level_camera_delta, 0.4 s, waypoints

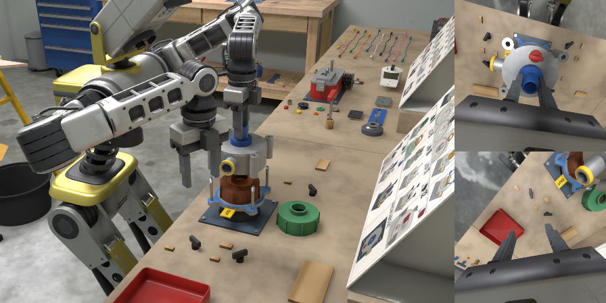R -55 497 883, 0 100 0, 80 0 61, 60. L 33 492 1098, 0 100 0, 39 0 92, 31. Base. Camera 728, 0 45 89, 100 0 0

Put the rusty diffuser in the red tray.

R530506572500500500500 L527495565500500500490 B500500500
